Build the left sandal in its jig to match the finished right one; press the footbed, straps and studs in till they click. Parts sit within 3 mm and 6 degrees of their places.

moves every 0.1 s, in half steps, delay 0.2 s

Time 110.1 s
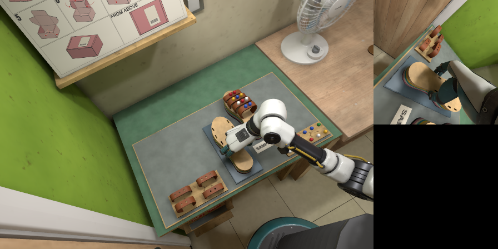C561 R516707330494598517409501458053t515520624i523589626m506589625r490543555l478542550e600687292

Rt501513497i500495500m500490498
hold
hold
R501498497t502524494i499490500m500485497r500500501l500499501
Rm500486498
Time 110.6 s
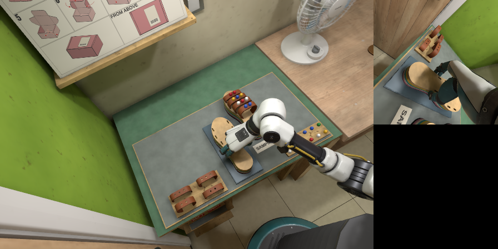C561 R516707330494598516409501458053t515520624i524588626m506588625r490543556l478542551e600687293

Rt501508499i500497500m500495500l500500501
R501498497t500498500i500502500m500501500r500500499l500501499
Rt500496500i500504500m500503500
Rt500495500i500505500m500505500
Rt500485500i500506500m500505500r500499502l501498503
Rt500487500i500501499m500502500r500498506l501498506
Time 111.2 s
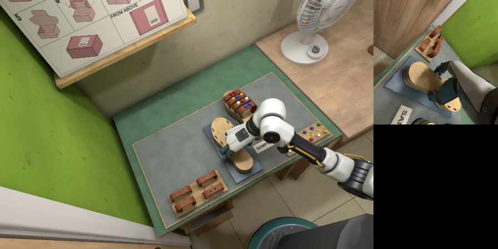C561 R516707330494598516409501458059t515517624i524592626m507591625r490543555l478542550e600687293

Rt500491500i500497499m500497500l501498504
Ri500495499m500495500l501499505
Ri500497500r500500505l501499504
R499496498
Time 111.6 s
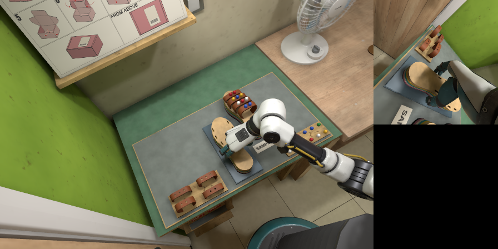C561 R516707330494598516409501458071t515505624i524591625m507591625r490541561l478540556e600687293

R501486497r500500504l500500502
R498478501499500498500t500508500i500493500m500494500l500500501
R490476514491498497500t500514500i500487500m500488500
R482484527482496495500i500492500m500488500
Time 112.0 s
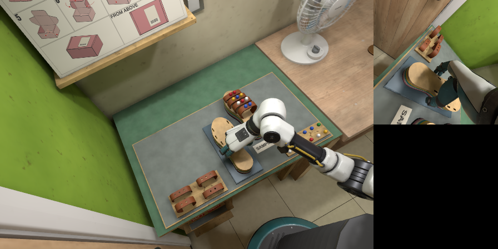C561 R516705330494599516409501458068t515506624i524589625m507589625r490540566l479539559e599687294

R476486535478496493500t500511500i500504500m500488500
R476488533478498493500t500501500i500499500m500496500
R484490520485498496500t500507499i500492499m500497499r500500499l500500499
Rt500501500i500495500m500496500r500499500l501500500
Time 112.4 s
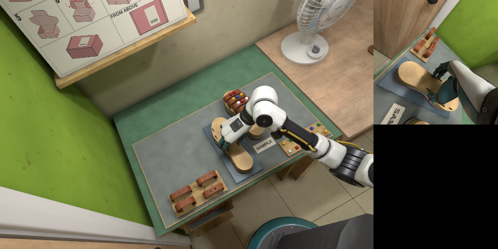C561 R512703336498600502411499455045t515520624i524584625m507575625r490540566l479539559e593681303

R501496497t500503500i500490500r500499500
Rt500502501i500496501m500496501r500500501l500500501
Ri500495500
Rt500505499i500497499m500497499r500501500
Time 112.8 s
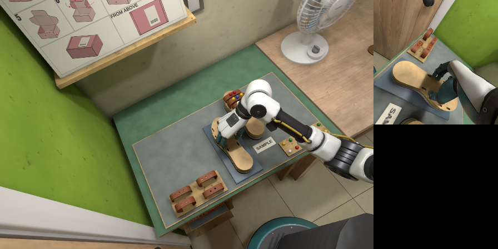C561 R511703337499600499411499455034t515522624i524572625m507571625r490540566l479539559e592679305

Rt501520494i499489497m499489496r500500497l500500498
Rt500507499i500497500m500496499r500500499l500500499
Rt501513496i499494499m500494498r500500497l500500498
Rt499488503i501505501m500507502r500500502l500500501
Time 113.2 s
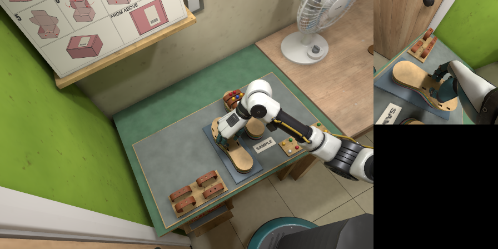C561 R511703337499600500411499455013t516536621i523565624m506563623r490540565l478539559e592679305

Ri500504501m500506502
Rr500500502
hold
hold
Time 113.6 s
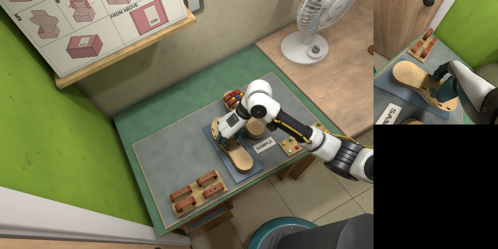C561 R511703337499600500411499455027t515527624i524569625m506568625r490540566l478539559e592679305

hold
hold
hold
R502496496
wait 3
R501500497
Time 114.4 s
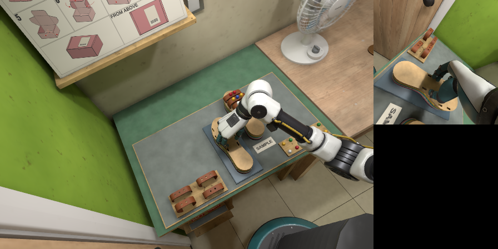C561 R511703337499600500411499455030t515524624i523570625m506569625r490540566l478539560e592679305

R501506497
R501510497
R501508497
R501504497
hold
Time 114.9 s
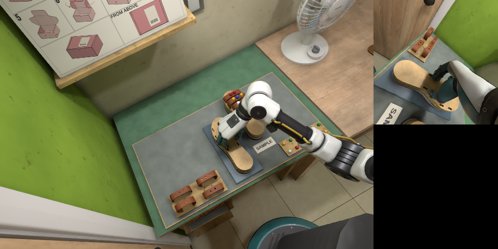C561 R511704337499600500411499455030t515524624i523570625m506569625r490540566l478539560e592680304

hold
R499508498
R499514498
R502520499
R502526499t500501501
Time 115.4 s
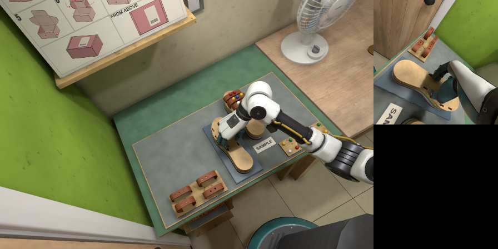C561 R511704337499600500411499455031t515524624i523569625m506569625r490540566l478539560e592680304

R502530499i501500500
R502532499
hold
hold
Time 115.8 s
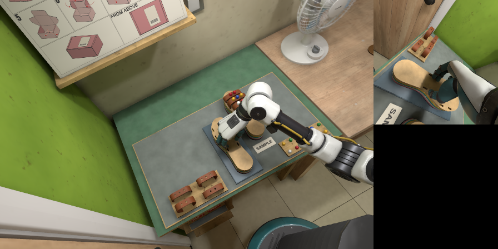C561 R511705337498600501411499455030t515524624i524570625m506569625r490540566l478539560e591680304

hold
hold
R502524496
R502514496i499499500
R502508496t499500500
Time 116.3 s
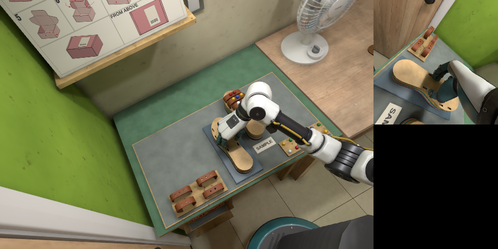C561 R511705337499600501411499455030t516524624i524570625m506569625r490540566l478539560e591680304

R502502496
R501502497
R501502497
hold
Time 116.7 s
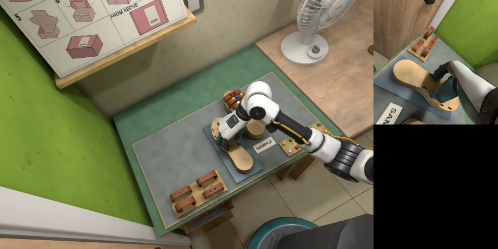C561 R511705337499600500411499455029t515525624i523569625m506569625r490540566l478539560e592680304

hold
R501484497t499486500i500512500m500512500
R501466497t500480500i500515500m500515500
R499452498t500484500
R501454497t501494500
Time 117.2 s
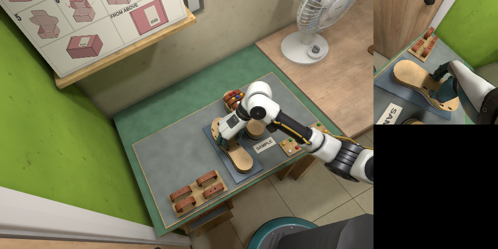C561 R511703337499600500411499455042t514519625i523575625m506575625r490540566l478539560e592679305

R501470497t500501500
hold
hold
hold
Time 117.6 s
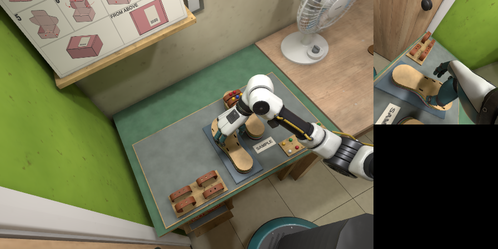C561 R511696337499600500411499455061t515508625i523584625m506584625r490540566l478539560e591678307

hold
B500504503
B502516513
B503531524
B504540531
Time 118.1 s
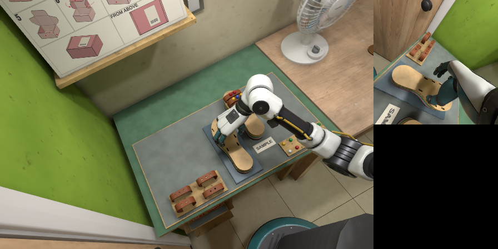C561 R509696335498600499411498454060t515509625i523584625m506584625r490540566l478539560e588678305

B504538529
B503526520
hold
hold
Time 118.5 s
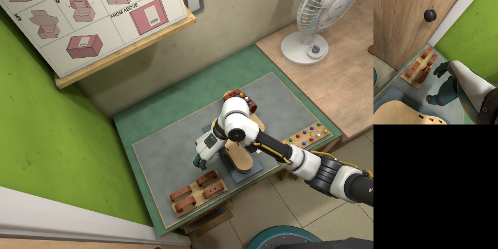C561 R490696312499600500415500447060t515509625i523584625m506584625r490540566l478539560e573678292

R517500518
hold
hold
hold
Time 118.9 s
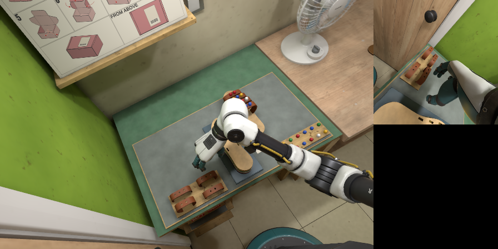C561 R493697316499600499415498447060t515509625i523584625m506584625r490540566l478539560e575678293

hold
hold
hold
hold
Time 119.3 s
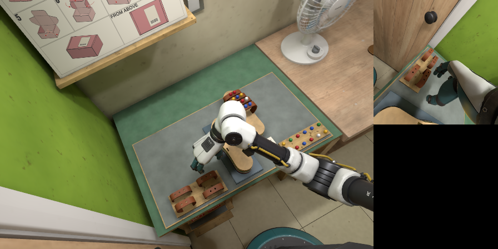C561 R491696314499600500415499447060t515509625i523584625m506584625r490540566l478539560e574678292

hold
R476500478500502500500t500489500i500511500m500511500
R451504458500504500500t500482500i500517501m500518500
R427508441502506499500
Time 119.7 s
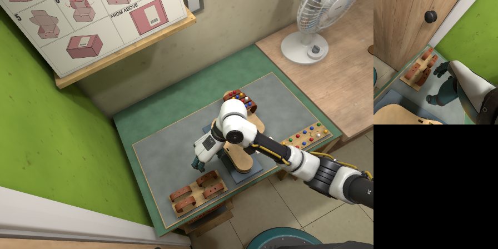C561 R491696314499600499415499447064t515507625i523586625m506586625r490540566l478539560e572678291

R417510433502508499500i500508499
R412510429502508499500
R414510432502508499500
R428508442502506499500
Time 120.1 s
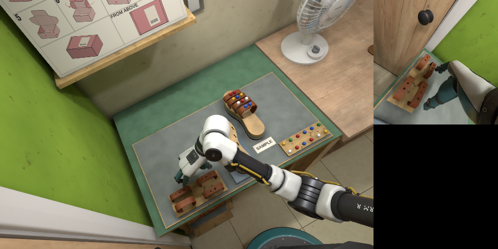C561 R474699301500600499413499452094t515492624i523599626m506602625r490540566l478539560e556678275

R446506454501506502500
R471502474501504502500
hold
hold
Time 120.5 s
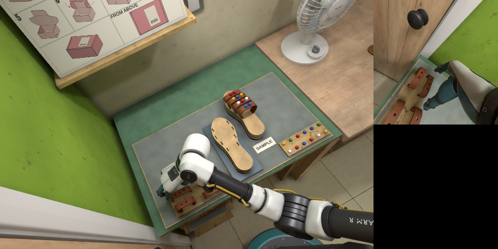C561 R463701292500600500411500455094t515492624i523598627m506602625r490540566l478539560e547674266

hold
hold
hold
R499522496
R499546496
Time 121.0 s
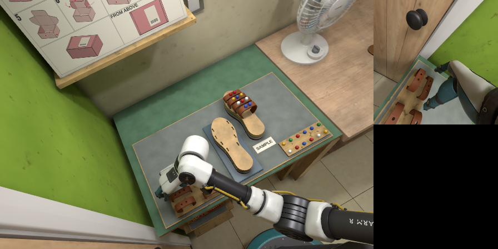C561 R463701292500600500411500455094t515492624i523598627m506602625r490540566l478539560e547674266

R499562496500498500500
R501556497t500505500i500501499m500495500
R501540497i500501499
R501520497t500505500i501502499m500495500
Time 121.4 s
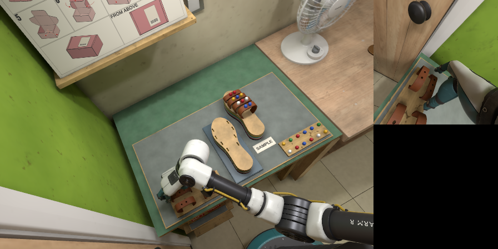C561 R462710292500600500411500454093t515492624i523598627m506602625r490540566l478539560e549676265

Rt500505500i501505498m500495500
Rt500505500i501508498m500495500
Rt500501500m500495500
Rt500501500m500499500
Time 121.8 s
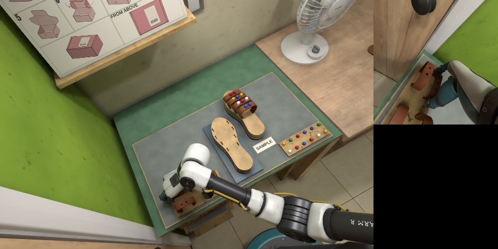C561 R462715292500600500411500454083t515498624i524597627m506595625r490540566l478539560e549676265

Rt500505501i499500500m500498500r500500499
Rt500511501i499496501m500496500r500500497l501500498
Rt500514501i499495502m500494500
Rt500512501r500500497l501501497
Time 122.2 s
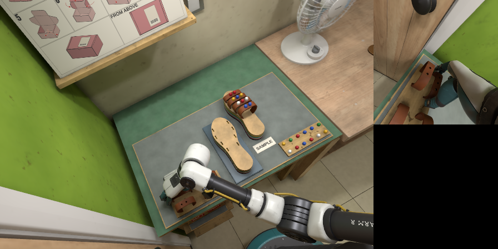C561 R462715292500600500411500454084t515499624i524602625m506594625r490540566l478539560e549676265

Ri500498501m500492500r500500497
Rr500500497l501500498
Rr500500497l500500498
Rr500500497l500500498
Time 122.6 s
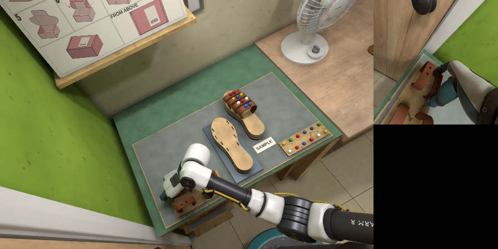C561 R462715292500600500411500454080t515502625i523598627m506595625r490540562l479540556e549676265

hold
Rr500501497l500501498
R499498496
hold
Rt499510500r499501499l500501498
hold
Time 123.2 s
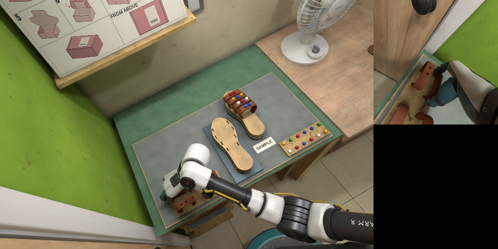C561 R462715292500600500411500454080t515501625i523598627m506595625r490541557l478541552e549676265

hold
R499482496r500502499
R499464496
R501436497
R504422502
R521424524503500501500
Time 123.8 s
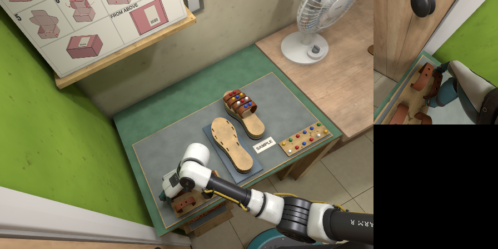C561 R462711292500600500411500454080t515502625i523598627m506595625r490543556l478542551e548675265

R542440549
R561466570503500501500
R569486582504500502500
R572496587506500501500
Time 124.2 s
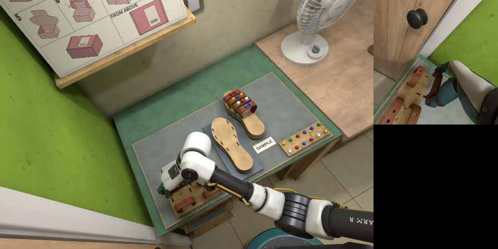C561 R467698298499600501411500454080t515502625i523598627m506595625r490543556l478542551e552676273

R573498584506498501500
R570496583504498502500
R570498583505500504500
R571496585505500504500
